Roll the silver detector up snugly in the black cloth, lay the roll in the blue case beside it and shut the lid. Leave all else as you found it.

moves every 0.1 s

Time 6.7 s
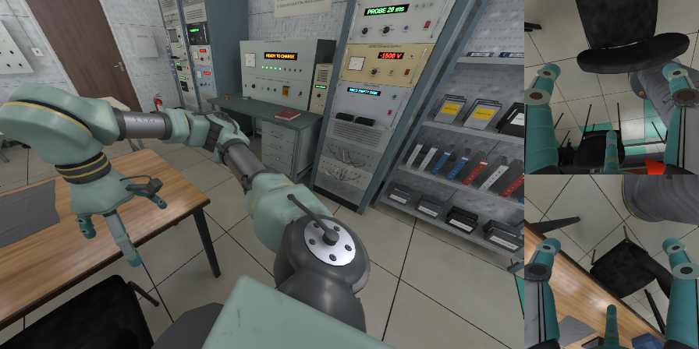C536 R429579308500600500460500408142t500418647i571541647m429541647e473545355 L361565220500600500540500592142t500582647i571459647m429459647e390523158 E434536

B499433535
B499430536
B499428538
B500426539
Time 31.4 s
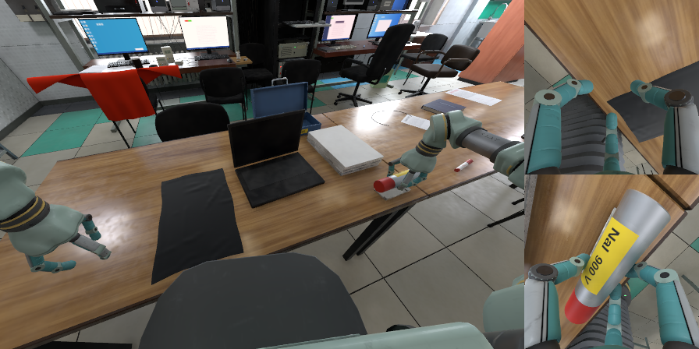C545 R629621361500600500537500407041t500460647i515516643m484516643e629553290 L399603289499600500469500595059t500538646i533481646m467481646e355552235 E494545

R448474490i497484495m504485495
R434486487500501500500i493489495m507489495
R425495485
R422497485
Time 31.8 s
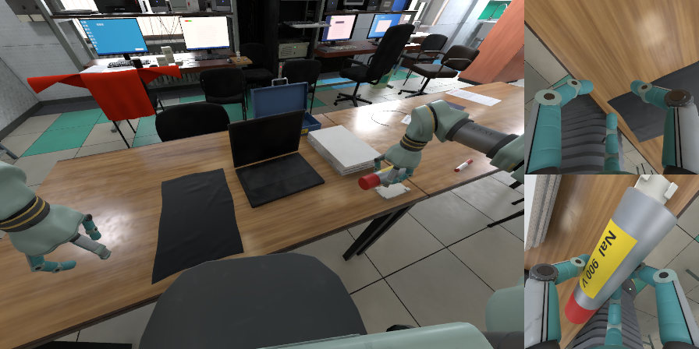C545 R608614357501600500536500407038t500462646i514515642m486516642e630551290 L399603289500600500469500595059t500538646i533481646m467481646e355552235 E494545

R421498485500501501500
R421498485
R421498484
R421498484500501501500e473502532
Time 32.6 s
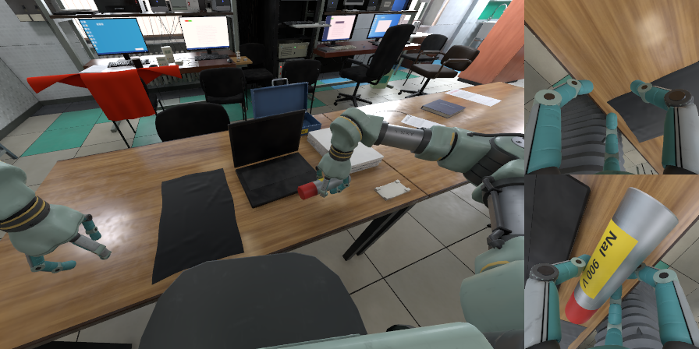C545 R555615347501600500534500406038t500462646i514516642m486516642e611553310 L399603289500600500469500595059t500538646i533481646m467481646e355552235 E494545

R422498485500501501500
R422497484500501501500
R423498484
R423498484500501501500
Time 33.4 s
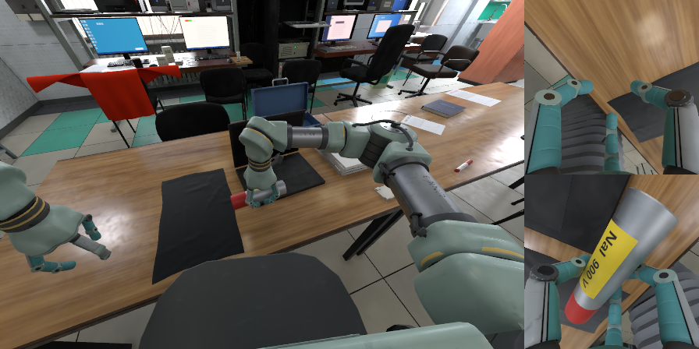C545 R495615336500600499532499405038t500462646i514516642m486516642e565557330 L400603289500600500469500595059t500538646i533481646m467481646e355552235 E494545

R424498485501501500500
R426500485
R431504488500501501500
R438510491e439512487
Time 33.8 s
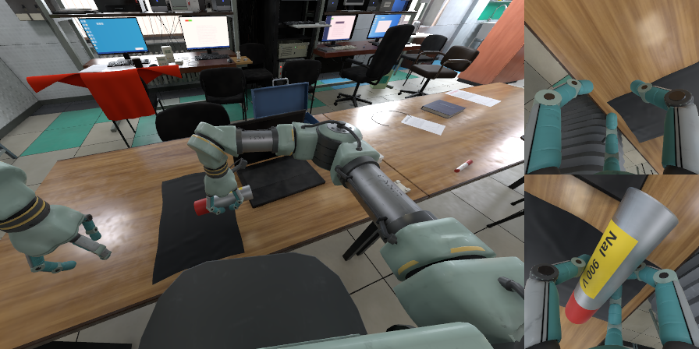C545 R471616331501600500531499405038t500462646i514516642m486516642e538557329 L400603289500600500469500595059t500538646i533481646m467481646e356552235 E494545

R447517495
R455523498
R459527500
R463527500
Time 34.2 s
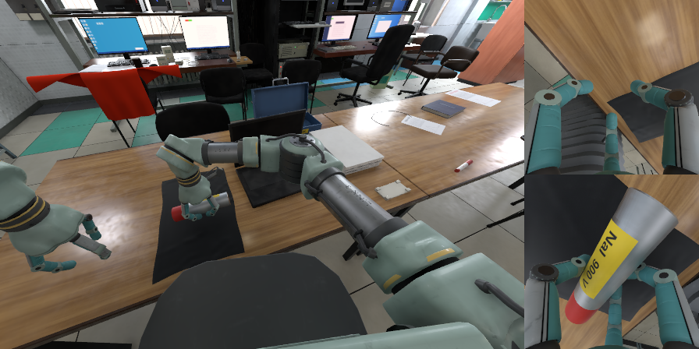C545 R450624330501600499531499405038t500462646i514516642m486516642e520563323 L400603289500600500469500595059t500538646i533481646m467481646e356552235 E494545

R475521500
R489514500
R499507500
R502504499
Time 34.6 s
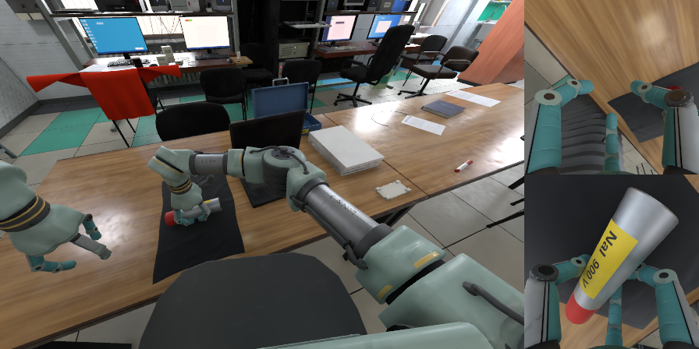C545 R444631330501600499531499405038t500462646i514516642m486516642e513567319 L400603289500600500469500595059t500538646i533481646m467481646e356552236 E494545

R502500499501500501500
hold
hold
hold
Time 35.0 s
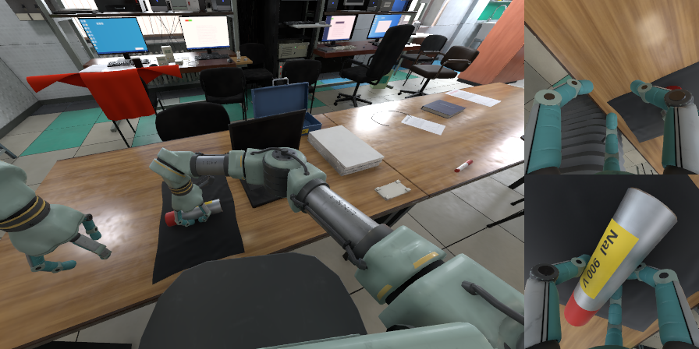C545 R444632330500600500531500405038t500462646i514516642m486516642e513567319 L400603289500600500469500595059t500538646i533481646m467481646e356552235 E494545

hold
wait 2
R503499499
hold
hold
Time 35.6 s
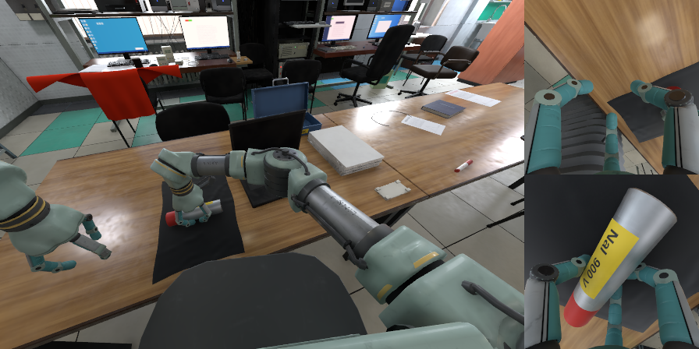C545 R444633330500600500531500405038t500462646i514516642m486516642e514568319 L400603289500600500469500595059t500538646i533481646m467481646e356552235 E494545

hold
Ri493492495m508492495 L513507500
R501494499t500517495i497495498m503494498 L525515501
R502479499t500504499i510502503m490502503 L534521501
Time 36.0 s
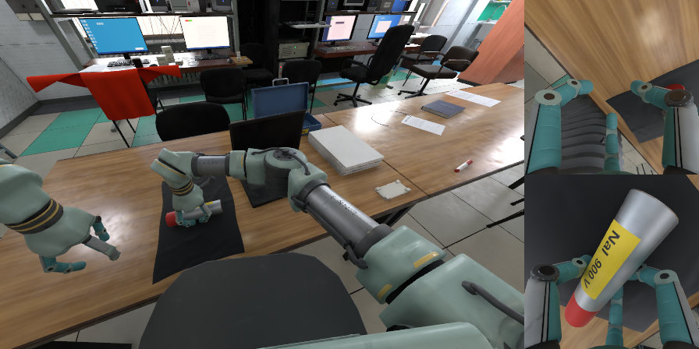C545 R444632330500600500531500405039t500463646i513518642m486518642e514568319 L405607290500600500469500595059t500538646i533481646m467481646e356553239 E494545

R505463497t500501500i514502504m486502504 L536521502
R516460488t500499500i517503504m484503504 L536521501
R530469476i514502502m486502502 L535521501
R542484467i511500501m489500501e537500515 L535521501
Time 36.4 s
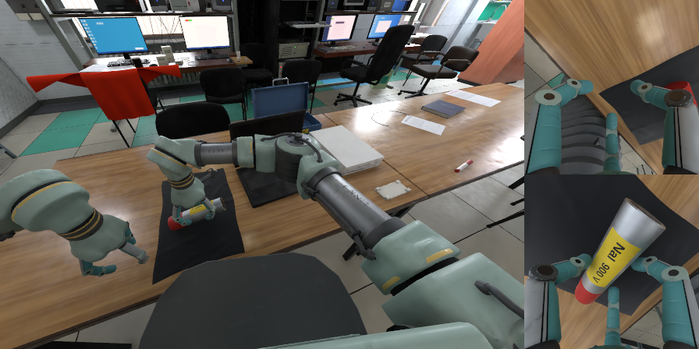C545 R450620325500600501531501405061t500461646i531522646m469521646e520561323 L417615291499600500469500595059t500538646i533481646m467481646e359557251 E494545

R547495463t500502500i507497501m495498501 L534522502
R546509463i501498500m500498500 L532524503
R543520465i498498500 L530526503
R539528466 L527528504
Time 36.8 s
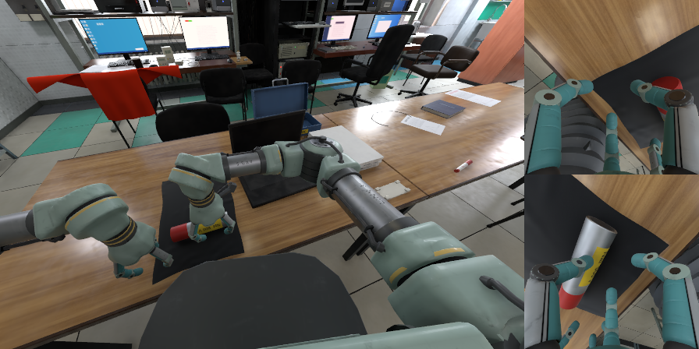C545 R464622314499600501531502405061t500463646i535519647m466519647e533565327 L427623292499600500469500595059t500538646i533481646m467481646e363564263 E494545

R537531468 L524528505
R527528479t500494502i499500500 L516520504
Rt500496501
R503501496t500499500 L502500499
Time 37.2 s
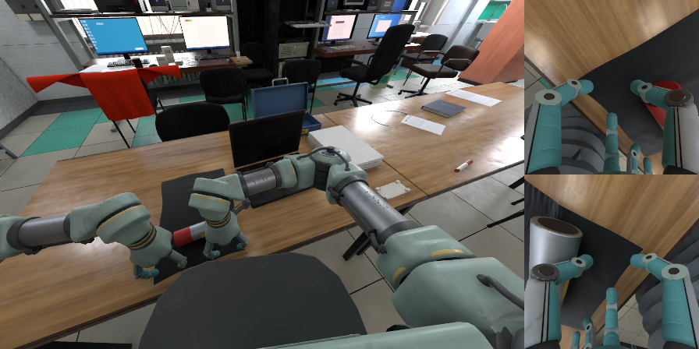C545 R474631306499600500531501405061t500462647i533519647m467519647e540572327 L433631293500600500469500595059t500538646i533481646m467481646e368570270 E494545

hold
hold
hold
hold
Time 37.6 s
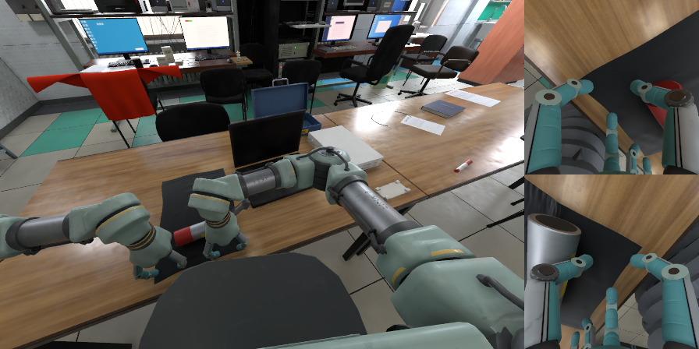C545 R474631306500600500531500405060t500462646i533519647m467519647e540572327 L433631293500600500469500595059t500538646i533481646m467481646e368570270 E494545

R501499501 L502498500
L502498500
hold
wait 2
R501488497 L495497499
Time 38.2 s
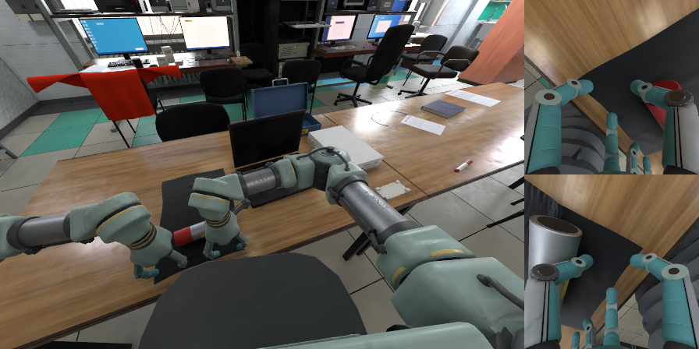C545 R474631306500600500531500405060t500462646i533519647m467519647e541572327 L434631293500600500469500595059t500538646i533481646m467481646e368570270 E494545

R501476495t500495500i504502500m497502500 L489495497
R497463497t500487500i511506500m489506500 L482493495
R490460503t500486500i512507500m488507500 L480493493
R474466514500497500500 L479494492
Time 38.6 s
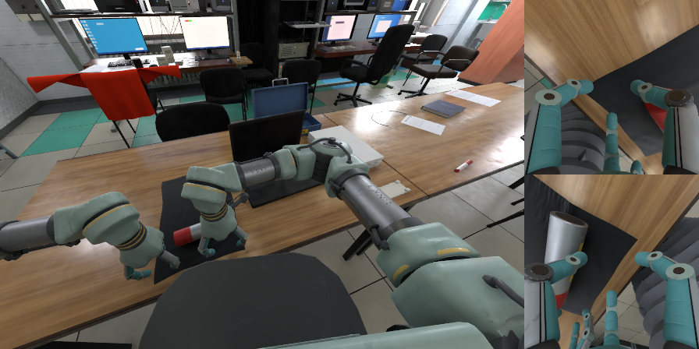C545 R472621306500600500531500405080t500452647i541523647m459524647e539565328 L428629292500600500469500595059t500538646i533481646m467481646e364568264 E494545

R461475524500495500500 L481495493
R455486526500495500500 L486497495
R458493522 L492498497
R473497512
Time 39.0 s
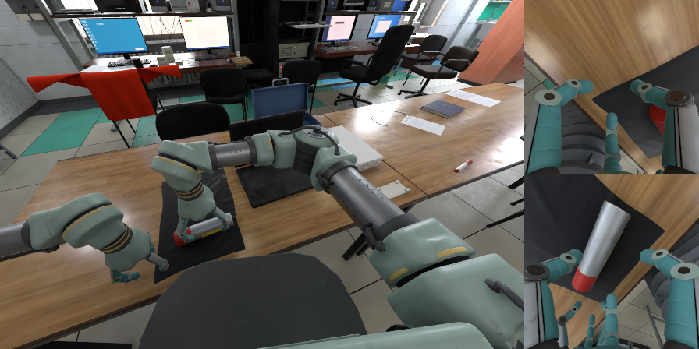C545 R458615314500600500536500407089t500448646i545526647m455526647e527558326 L423629290500600500469500595059t500538646i533481646m467481646e362565257 E494545

L500498498
R499499500 L501498499500500500500
hold
hold
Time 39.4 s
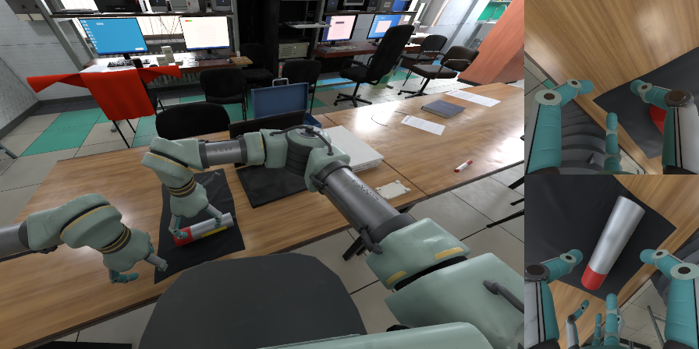C545 R454615315500600500536500407089t500448646i545526647m455526646e524557325 L422628290500600500469500595059t500538646i533481646m467481646e361565257 E494545

hold
hold
L501499498
R501498498
hold
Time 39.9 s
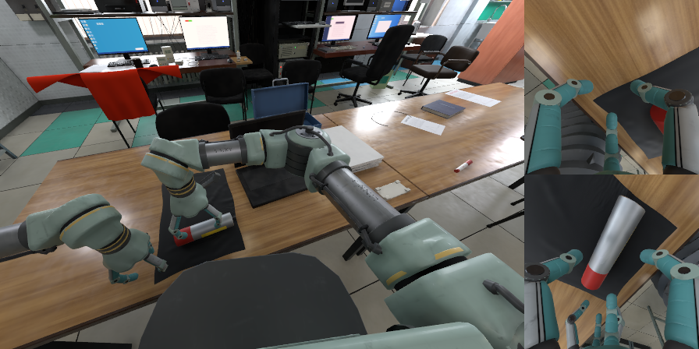C545 R454615315500600500536500407089t500448646i545526647m455526646e524557325 L422628290500600500469500595059t500538646i533481646m467481646e361565256 E494545

hold
hold
R503513501500497500500
R505526502500495500500e502523499
R505537502e502529498
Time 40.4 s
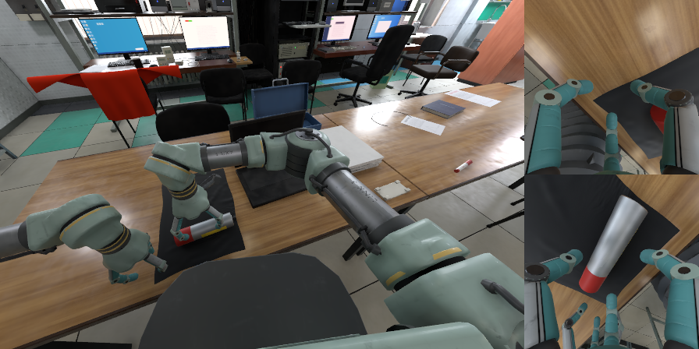C545 R455619316500600500538500408089t500448646i545526647m455526646e525560325 L422628290500600500469500595059t500538646i533481646m467481646e361565256 E494545

R504536500
R502528499
R501519499
R501509499
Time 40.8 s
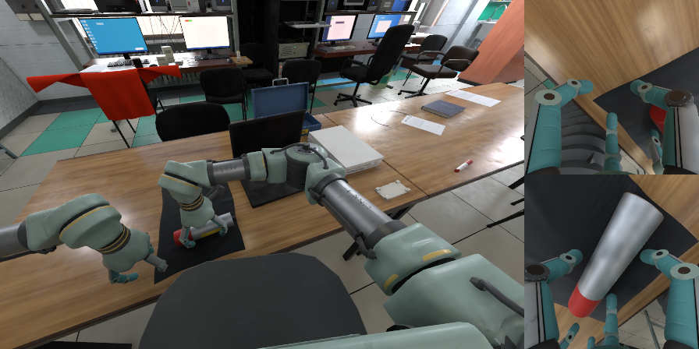C545 R456630316500600500540500408089t500448646i545526647m455526646e525568324 L422628290500600500469500595059t500538646i533481646m467481646e361565256 E494545

hold
hold
Rt500505500i496498500m504498500
Rt500512500i490494500m510494500
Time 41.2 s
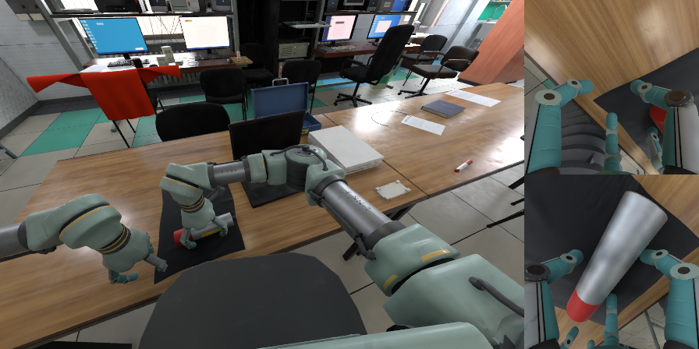C545 R456631316500600500540500408085t500450647i544525647m456525647e525569324 L422628290500600500469500595059t500538646i533481646m467481646e361565256 E494545

Rt500512500i490494500m510494500
Rt500512500i490494500m510494500
Rt500501500i489494500m510494500
Rt500498500i500500499m510494500
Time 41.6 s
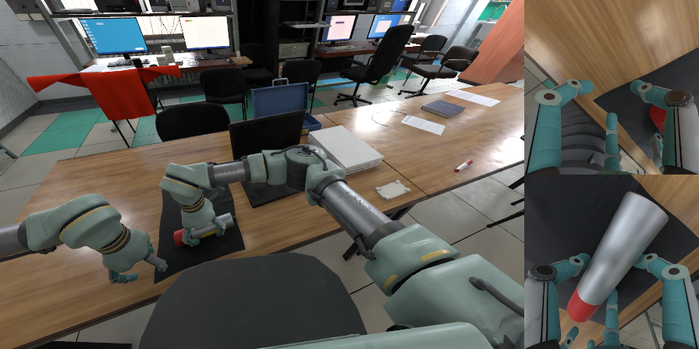C545 R456631316500600500540500408064t500459647i533520647m466520647e526569324 L422628290500600500469500595059t500538646i533481646m467481646e361565256 E494545

Ri502501500m510493500
Rt500508499i495496499m502497499
Rt500516497i483490495m511492495
Rt500523494i475485490m519487490
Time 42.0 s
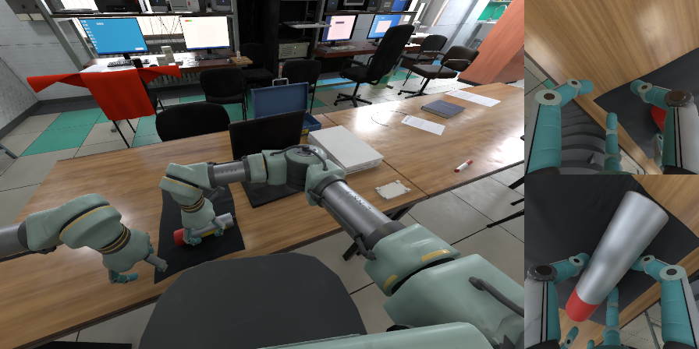C545 R456631316500600500540500408054t500459647i526518646m474518646e526569324 L422628290500600500469500595059t500538646i533481646m467481646e361565256 E494545

R500498500t500523493i478485490m521486489
R499493501t500526492i485485493m517485491
R497488504500501500500t500525493i493485496m510485494
R490485513500502500500i495484496m506485496
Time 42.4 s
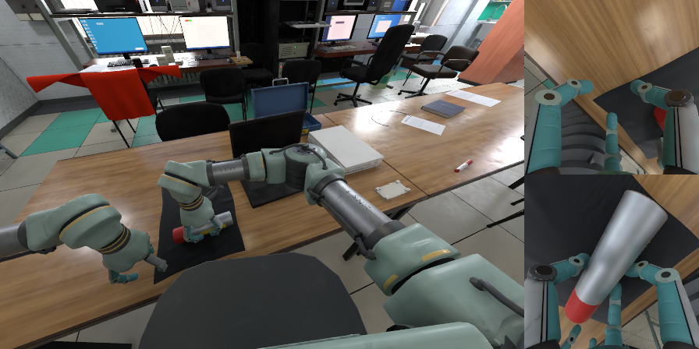C545 R455629317500600500539500408044t500459647i518517644m483517643e525568324 L422628290500600500469500595059t500538646i533481646m467481646e361565256 E494545

R482487522500504500500i495483495m505484495
R476492530501506500500i487486492m511487493
R475498530501506501500
R481505525501505501500
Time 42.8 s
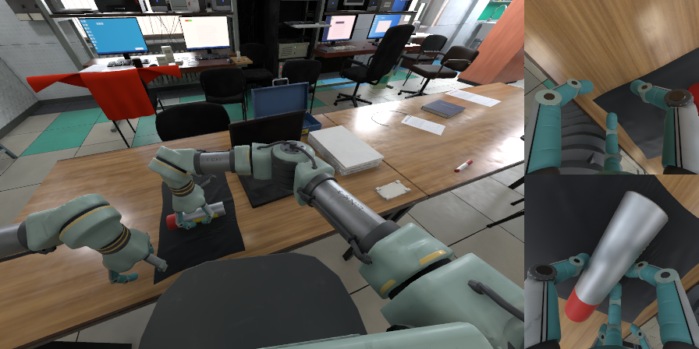C545 R446628327500600500533500406043t500459647i516517643m484517643e518565321 L422628290500600500469500595059t500538646i533481646m467481646e361565256 E494545

R488509516501503501500
R495510507i491486494m509487494
R498508502501501500500
R500505500
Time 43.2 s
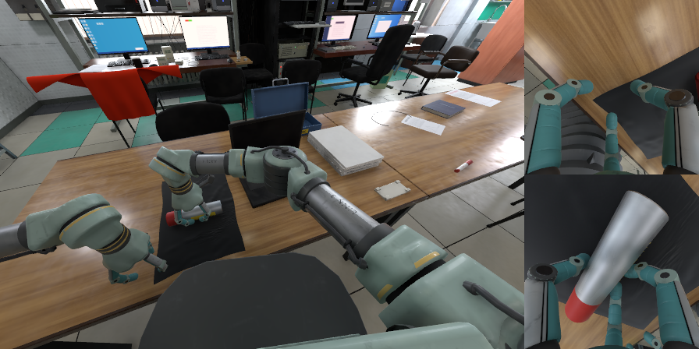C545 R444631330500600500531500405043t500459647i516517643m484517642e513567319 L422628290500600500469500595059t500538646i533481646m467481646e361565256 E494545

R501505499
hold
hold
Ri492485494m507485495
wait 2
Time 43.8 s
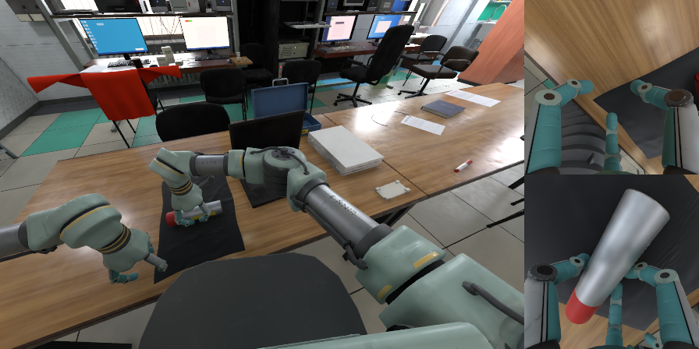C545 R443632331500600501531501405041t500460647i515517642m485517642e513567319 L422628290500600500469500595059t500538646i533481646m467481646e361565257 E494545

R501498499i493484495
hold
hold
R501498499
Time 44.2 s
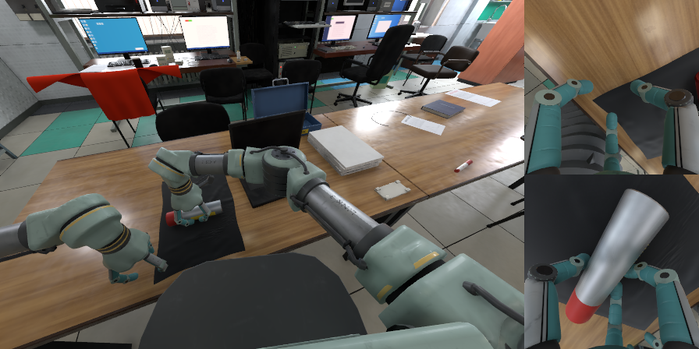C545 R444632330500600500531500405042t500459647i515517643m485517642e513567319 L422628290500600500469500595059t500538646i533481646m467481646e361565256 E494545

Rm506484495
R501497499
hold
Ri494483494m506484495
Ri490487494m509487495
R501499499t500520495i491491495m508492496
Rt500508499i497496499m503496499
Rt500499500i501500500m499500500
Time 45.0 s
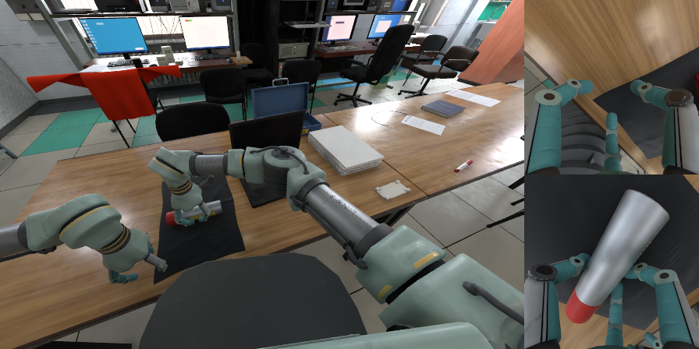C545 R443632330500600500531500405042t500459647i515518643m486518642e513567319 L422628290500600500469500595059t500538646i533481646m467481646e361565256 E494545

Rt500497500i503500500m497500500
Rt500497500i504501500m496501500
Rt500497500i504501500m495501500
Rt500494500i517506503m483506503
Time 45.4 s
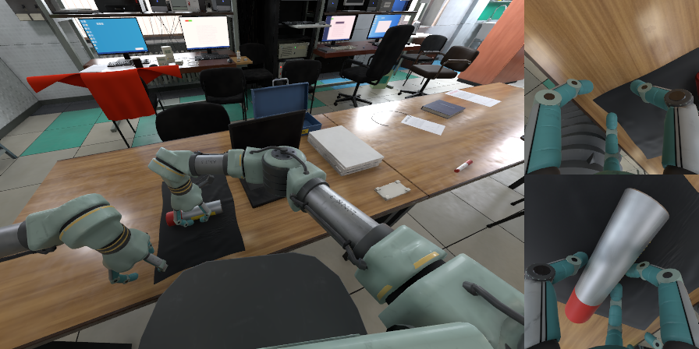C545 R443632330500600501531500405049t500455647i518519643m482519643e513567319 L422628290500600500469500595059t500538646i533481646m467481646e361565256 E494545

Rt500496499i518504503m482504503
Rt500500499m485502503
Rt500505500i508500501
R502497499t500503500i505500501m495500501
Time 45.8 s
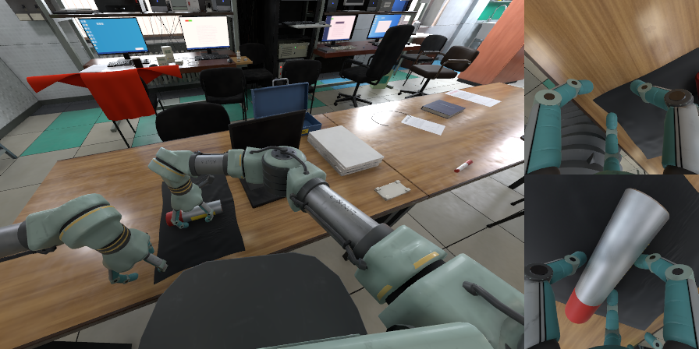C545 R443632330500600501531500405071t500453646i535522646m465522646e513567319 L422628290500600500469500595059t500538646i533481646m467481646e361565256 E494545

R502489499
R503480499m497501500
R504471498
R508468496t500503500i497498500m503498500
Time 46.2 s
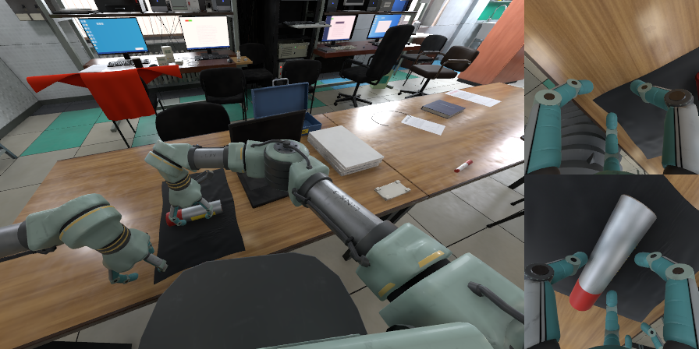C545 R444625330500600501531501405074t500455646i538522647m461523646e514563320 L422628290500600500469500595059t500538646i533481646m467481646e361565256 E494545

R519471486t500505500i496497500 L504499500
R532478475t500505500i496497500m504497500 L508500501
R544490465t500505500i497498500m504497500 L514500503
R550500461499500500500i495497499m505497500 L519501504
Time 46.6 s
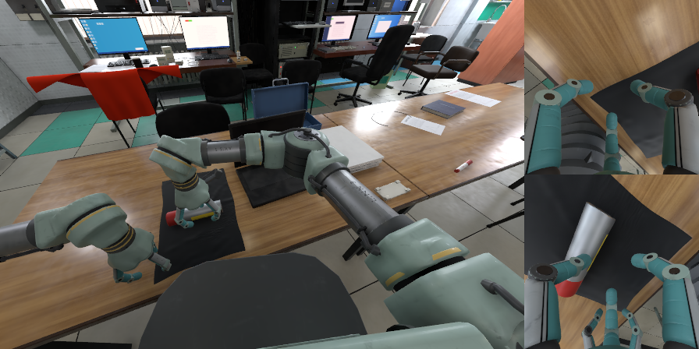C545 R456618322500600501531501405063t500461647i534519647m466519647e524559325 L425629291500600500469500595059t500538646i533481646m467481646e362566259 E494545

R550514460t500512497i485491495m515492496 L523502505
R546524461t500503499i496498499m504498499e537527506 L523504505
R538532467t500498501i504502501m497502501e527533501 L519505504
R529533474t500495502 L514505503
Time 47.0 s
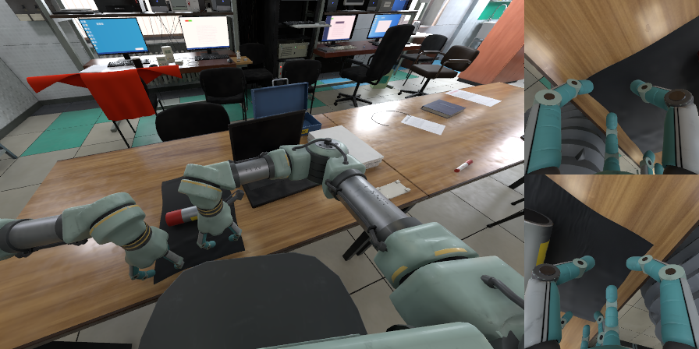C545 R469625310500600500531500405050t500465646i528516645m472516645e537567328 L432630292500600500469500595059t500538646i533481646m467481646e366570268 E494545

R518524484i505503501 L508503501
Rm498501500
hold
hold
L501499500
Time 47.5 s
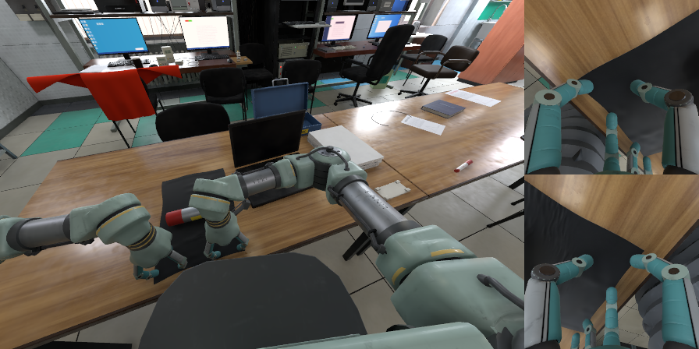C545 R474632306500600500531500405059t500463647i533519646m468519647e541572327 L433631293500600500469500595059t500538646i533481646m467481646e368571270 E494545

R500503500 L502504499
R499508500 L502510498499500500500
R499510500 L501511497
R500507500 L501508498
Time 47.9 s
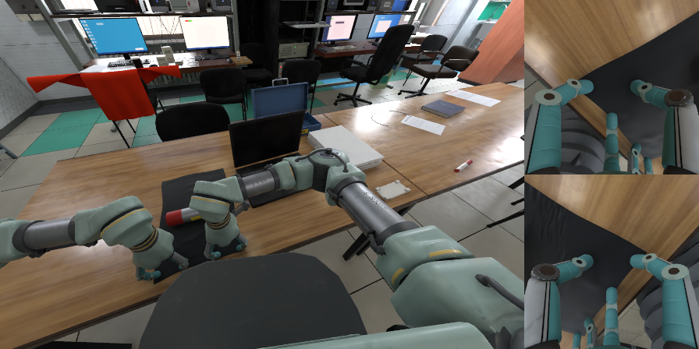C545 R473634306500600500531500405059t500463647i533519646m468519646e540573327 L434634293500600500469500595059t500538646i533481646m467481646e368572269 E494545

R501505500
R500504500t500504500i497499501m502498501 Lt500497501i498501501m502501501
Rt500512500i490495501m509494501 L501503500t500489500i490505501m510505501
R498503499t500512500 L503503500t500488500
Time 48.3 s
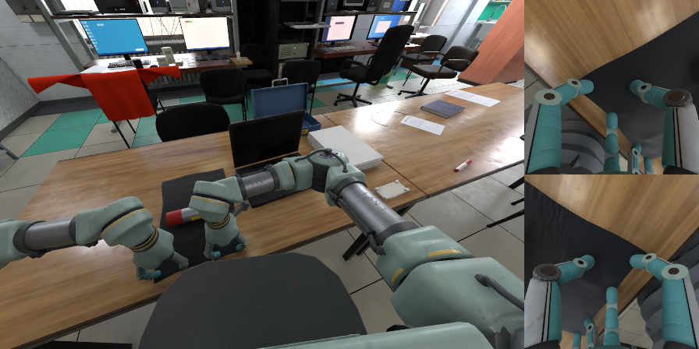C545 R473634307500600500531500405054t500467647i531518647m469518647e540573327 L433634293500600500469500595055t500536647i531483646m469482647e368573270 E494545

R498503499t500513500i489494500m507495500 L503503500t500487500i489505500m511506500
R498504499t500513500i489493500m498500500 L503503500t500487500i489506500m499499500
R499503500t500511500i489494500 L503503500t500487500i489506500
R499503499t500506500i491495500 L503503499t500493498i494504498m507504498
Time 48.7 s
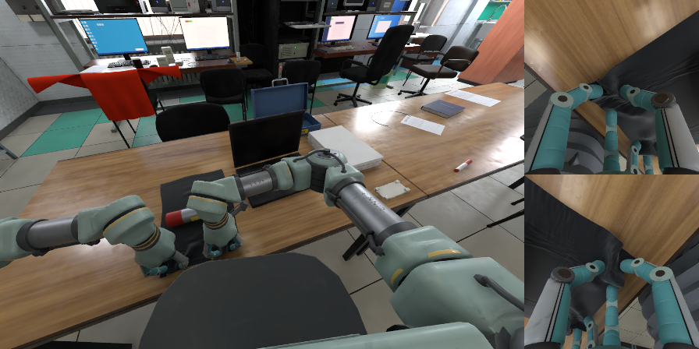C545 R472634306500600500531500405034t500481647i519511647m473517647e539573327 L434634294500600500469500595035t500522647i520489647m473484647e368573271 E494545

Rt500504500i495497500m497501500 Lt500485493i482510490m525515490
Rt500505497i495497497m506496498 Lt500477486i472516479m537522479
Rt500516491i482490488m522487491 Lt500475484i471517476m535520475
Rt500525484i472484477m535480481 Lt500479487i477514481m524514482
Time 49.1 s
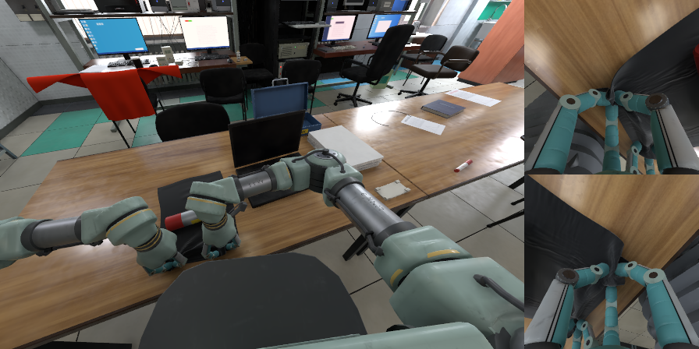C545 R471634306500600500531500405015t500491644i508505643m476513645e538574326 L435635293500600499469501595001t500510642i506496640m492495640e369573271 E494545

Rt500524484i473484476m534481479
Ri474483477m521488486
Rt500522486i474482477m519489487 Lm523513481
R501497500 L501497499t500479486i476515480m524514481
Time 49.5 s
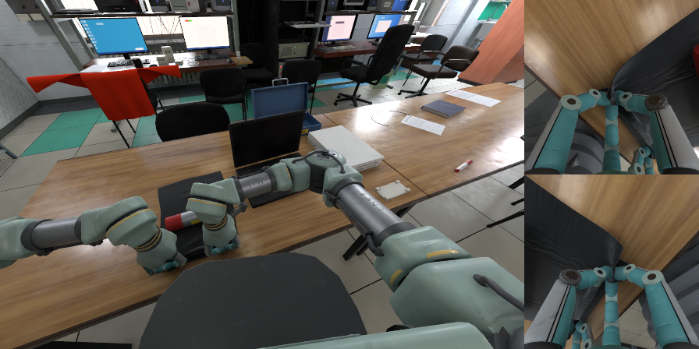C545 R472635306500600500531500405002t500494643i506506642m490506640e538574326 L435635293500600499469501595001t500509643i506496641m492495641e369573271 E494545

R499487502500497500500t500522485m520489486 L500487502501498500500
R496474506500495500500t500523484i473481475m520488485 L499474507501495500500
R492464514500494500500 L496464515501494500500i476515479
R489463523 L493463523t500478486
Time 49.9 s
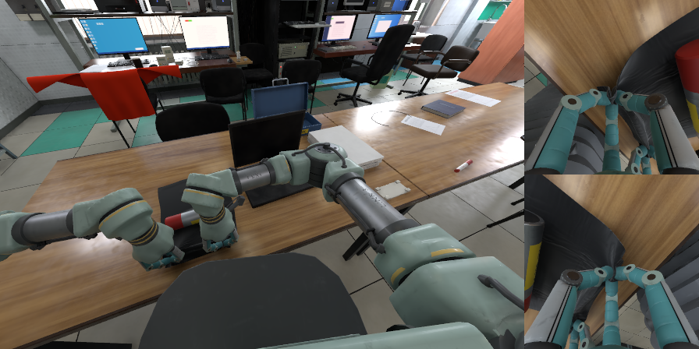C545 R470628308500600500535500406002t500494643i506507643m490506640e537568327 L435628296500600500465500594001t500510643i506496641m492496641e369570272 E494545

R487466531500498500500 L490465530
R486468536m521488485 L488467535
R485472540 L486472539t500478485
R485477542 L485477541i475515479m525514480
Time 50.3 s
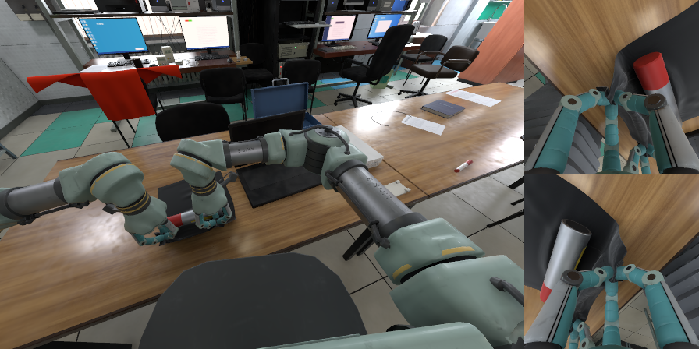C545 R465617321501600500537499407002t500494643i506507643m490506640e535558328 L430616308500600500464500593001t500509643i506496641m492495641e369562274 E494545

R484486543t500523484i472480475 L484487542
R484495543 L484496541
R486507539i472480474m521488484 L486508538i475515478
R488515534t500524483 L488516533t500477485
